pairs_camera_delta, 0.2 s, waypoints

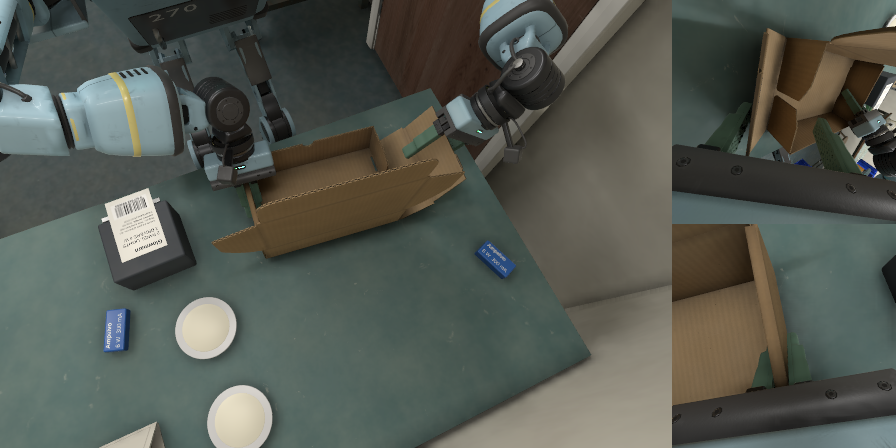R -154 -29 758, 11 75 66, -95 27 -14, 9. L 158 -128 734, -66 42 62, -69 0 -72, 72. Base. Camera 738, 5 -33 -94

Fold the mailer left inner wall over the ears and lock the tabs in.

R: position x=+0 y=+5 z=+12 rotation rx=-0.7 ry=+0.2 rz=-0.2 grip=-2 | L: position x=-26 y=+3 z=-22 rotation rx=-0.3 ry=-0.8 rz=+0.3 grip=-1
